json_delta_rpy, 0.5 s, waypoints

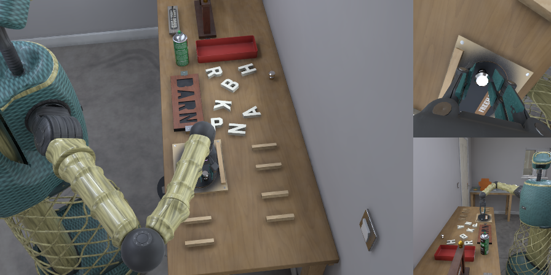R 486 -436 60, 0 1 -100, -95 31 1, 39. Camera 7 -1323 1470, 31 56 -77, 85 -53 -4

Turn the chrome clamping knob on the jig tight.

{"arm": {"position": {"x": 1.3, "y": -1.9, "z": 1.8}, "rotation": {"roll": 0.1, "pitch": 0.0, "yaw": 26.7}}}
